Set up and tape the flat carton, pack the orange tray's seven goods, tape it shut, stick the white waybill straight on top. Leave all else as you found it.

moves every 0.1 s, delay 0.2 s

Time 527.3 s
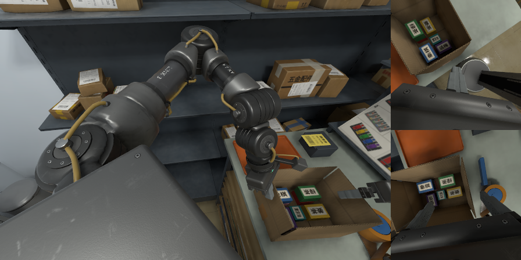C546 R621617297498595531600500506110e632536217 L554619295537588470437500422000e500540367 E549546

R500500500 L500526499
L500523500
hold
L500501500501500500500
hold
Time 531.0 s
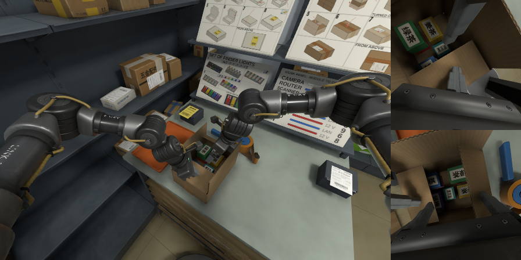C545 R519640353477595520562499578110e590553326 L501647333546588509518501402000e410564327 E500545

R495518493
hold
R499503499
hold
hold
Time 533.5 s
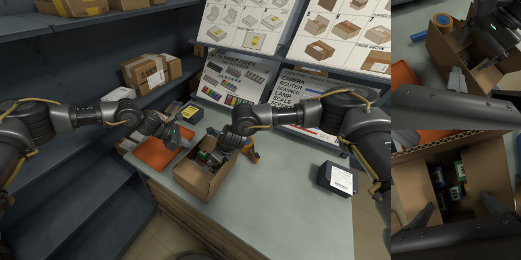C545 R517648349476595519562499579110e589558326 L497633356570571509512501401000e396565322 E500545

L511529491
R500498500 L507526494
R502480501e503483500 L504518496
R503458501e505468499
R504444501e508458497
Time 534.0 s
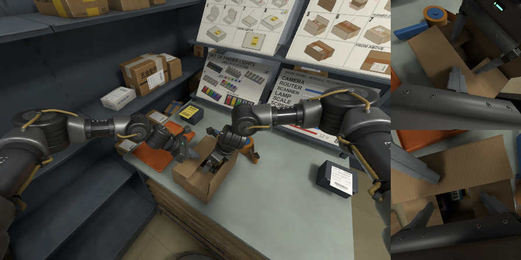C545 R516647349476595519562500579110e589556326 L503644352570571509512501401000e400573322 E500545

R506443499500500501489e511458494
R512451496501500502500e520467490
R520462493504502505463
R533478487507504509500
R544490482510505512461
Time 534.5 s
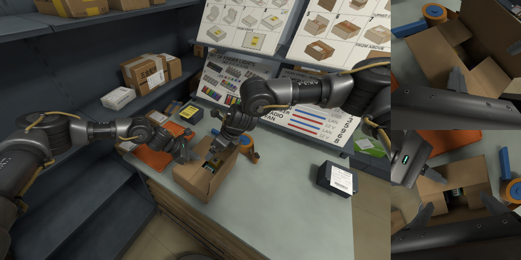C545 R519623349474595520562500579104e594541324 L503645351570571509512501401000e400574322 E500545

R547500480510505513500
R542507482509504512500
R524524490506503508500e540533469
R506539499e514534489
R489534510
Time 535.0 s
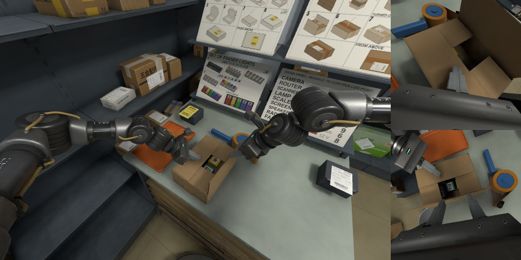C545 R539619340459583538568500573050e628550304 L502645351570571509512501401000e399573322 E500545

R480518517
R476508519501500500500
R476509518
R478514517
R479520516
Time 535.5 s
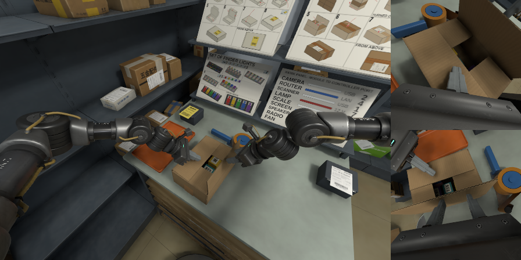C545 R534631345458582539568500573050e623558308 L503645351570571509512500401000e400574322 E500545

R484525513
R488529509e484517508
R494529505e490517504
R499527501 L500503499499499500520
R501519499 L502502494497497500500
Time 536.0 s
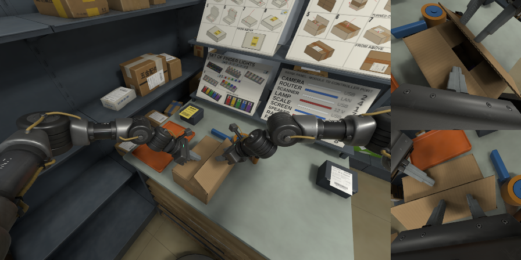C545 R525640352457581540569501573050e614566314 L503645351570570509512500401000e400574322 E500545

R502511499 L505501489494495500540
L507500484493494500500
L508499484493493500540
L508499485492493500533e503501501
L508500486493494499500e503501501
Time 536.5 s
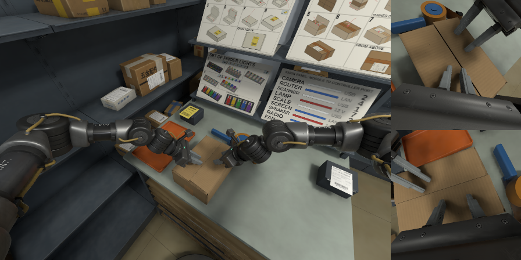C545 R525646352458581540569500573050e613569314 L505645347570570509519494402034e400575322 E500545

R502503499 L505503490499500500500
L501507492505506501500
L498509495509510502500
L497510496509511501500
L498509496505507501500
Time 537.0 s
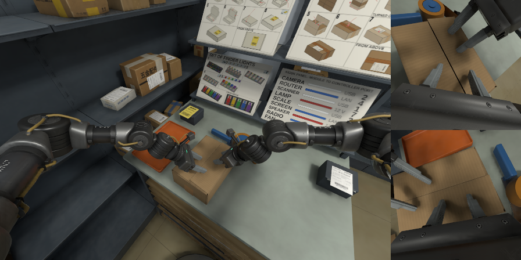C545 R525646352457581540569500573050e613569314 L507645342570571510520494402060e400575321 E500545

hold
L499507498499501502500
hold
L499507498
R501489501
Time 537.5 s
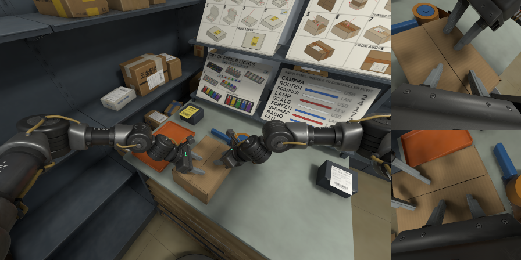C545 R525646352458582540569500573050e613569314 L506645342571570510513501401059e399576321 E500545

R501467503
R502456516500499498500
R506468536501498495500e491467510
R509486553501498494500
R512498560500498494500
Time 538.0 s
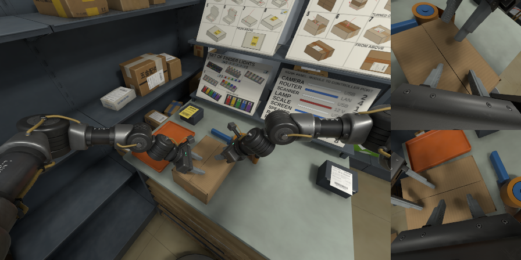C545 R526634356459582539568499573050e612559316 L506645342571570509513501401059e399576322 E500545

R515507560499498495500
R518514557498498496500e476502512
R519523553498498498500e475507511
R519531549497498500500e472516511
R519540544497498502500e470526509
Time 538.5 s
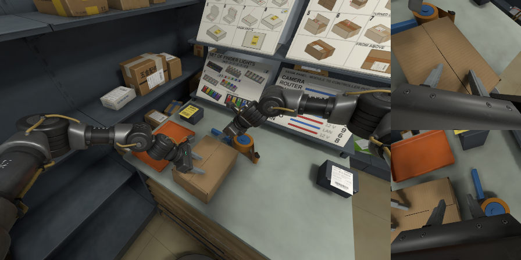C545 R533636384465586536564494576050e601557322 L506645342571570509512500401059e399575321 E500545

R519547538497499503500
R515538527
R508523513499500501500
hold
hold
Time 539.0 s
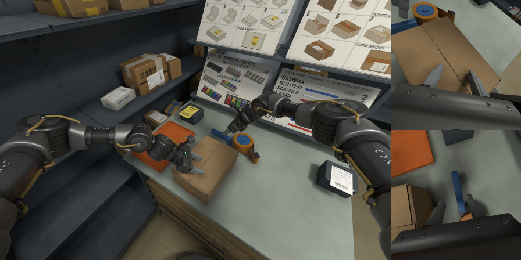C545 R541654402461587531563500578050e587569325 L506645342571570509512500401059e399575321 E500545

hold
hold
hold
R500501501
R500502501
hold
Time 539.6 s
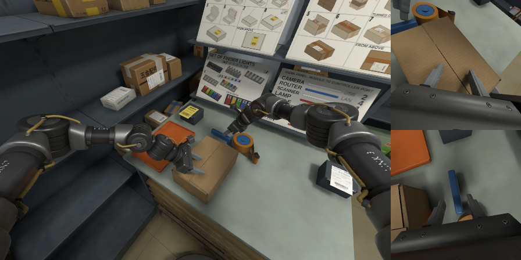C545 R541655403461587531563500578050e586570325 L506645342571570509512500401059e399575321 E500545

R500501501
hold
hold
R500513501500501500500
R499525501
R499530500500501500500
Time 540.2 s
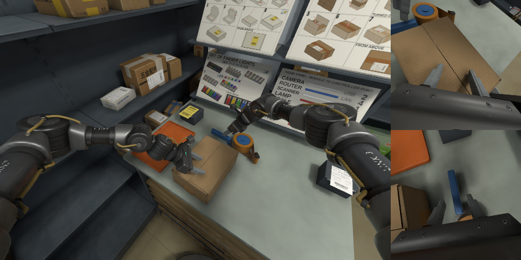C545 R541655403461587531563500578050e585571325 L506645342571570509512500401059e399575321 E500545

R500526501
R500523500
R499520501
R500513500
R500506501
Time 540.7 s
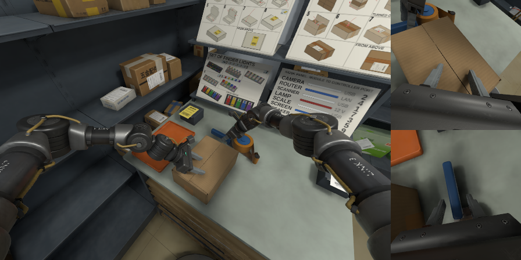C545 R541668403461587532564500577050e578580324 L506645342571570509512500401059e399575321 E500545

hold
R500500500500501500460
R500500500500501500460
R500500501500500500460
R500500501500500500467
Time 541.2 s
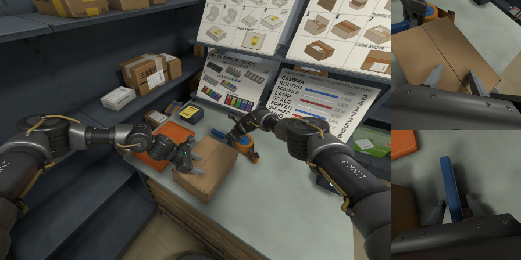C545 R541670403461587532564500577040e578582324 L506645342571570509512500401059e399575321 E500545

hold
hold
hold
hold
R501478501500501501500
R502456502501502504500
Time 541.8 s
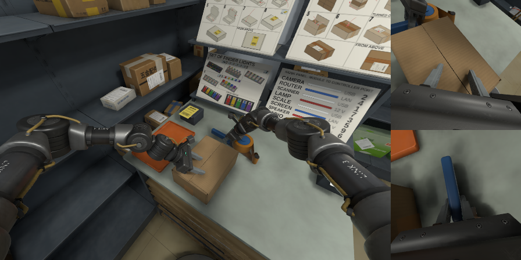C545 R541670403461587532564500577022e577582324 L506645342571570509512500401059e399575321 E500545

R506446506504505512500e549474496
R508452507506507521500
R511459510507510527500
R511463512507511528500
R512467513507511528500
